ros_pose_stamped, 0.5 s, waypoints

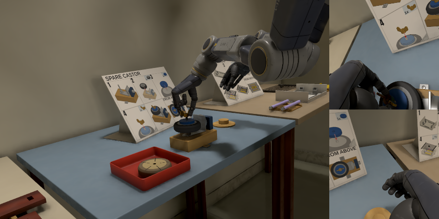R 468 -378 972, 44 28 -86, 53 -85 0, 76, tips 15 1 124, 21 92 125, 4 92 125, -13 93 122, -27 93 108. L 521 -97 923, 0 0 -100, -94 -34 0, 7, tips 16 -30 124, 16 -59 126, 7 -45 65, -10 -43 57, -21 -41 52. Base. Camera 99 711 1130, 52 -83 -20, -85 -51 -9
right_pose: {position: {x: 0.4678, y: -0.3777, z: 0.9724}, orientation: {x: -0.926, y: -0.267, z: -0.257, w: 0.075}}
right_gripper: {position: 0.0759}
right_thumb: {thumb_x: 0.0146, thumb_y: 0.0014, thumb_z: 0.1242}
right_index: {index_x: 0.0211, index_y: 0.0925, index_z: 0.1250}
right_middle: {middle_x: 0.0037, middle_y: 0.0920, middle_z: 0.1254}
right_ring: {ring_x: -0.0126, ring_y: 0.0932, ring_z: 0.1218}
right_little: {little_x: -0.0272, little_y: 0.0933, little_z: 0.1077}
left_pose: {position: {x: 0.5212, y: -0.0966, z: 0.9228}, orientation: {x: 0.818, y: -0.575, z: 0.000, w: 0.001}}
left_gripper: {position: 0.0065}
left_thumb: {thumb_x: 0.0158, thumb_y: -0.0302, thumb_z: 0.1242}
left_index: {index_x: 0.0160, index_y: -0.0586, index_z: 0.1256}
left_middle: {middle_x: 0.0067, middle_y: -0.0448, middle_z: 0.0649}
left_ring: {ring_x: -0.0101, ring_y: -0.0427, ring_z: 0.0573}
left_little: {little_x: -0.0214, little_y: -0.0414, little_z: 0.0522}
base: {forward: 0.0000, left: 0.0000, turn_left: 0.000}

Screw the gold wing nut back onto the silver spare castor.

right_pose: {position: {x: 0.4677, y: -0.3779, z: 0.9724}, orientation: {x: -0.926, y: -0.267, z: -0.257, w: 0.075}}
right_gripper: {position: 0.0764}
right_thumb: {thumb_x: 0.0147, thumb_y: 0.0015, thumb_z: 0.1243}
right_index: {index_x: 0.0210, index_y: 0.0929, index_z: 0.1258}
right_middle: {middle_x: 0.0037, middle_y: 0.0922, middle_z: 0.1254}
right_ring: {ring_x: -0.0126, ring_y: 0.0934, ring_z: 0.1218}
right_little: {little_x: -0.0273, little_y: 0.0941, little_z: 0.1077}
left_pose: {position: {x: 0.5192, y: -0.0959, z: 0.9213}, orientation: {x: 0.818, y: -0.575, z: 0.000, w: 0.001}}
left_gripper: {position: 0.0000}
left_thumb: {thumb_x: 0.0166, thumb_y: -0.0360, thumb_z: 0.1229}
left_index: {index_x: 0.0167, index_y: -0.0534, index_z: 0.1245}
left_middle: {middle_x: 0.0067, middle_y: -0.0448, middle_z: 0.0650}
left_ring: {ring_x: -0.0107, ring_y: -0.0431, ring_z: 0.0564}
left_little: {little_x: -0.0216, little_y: -0.0416, little_z: 0.0518}
base: {forward: -0.0001, left: 0.0000, turn_left: 0.000}
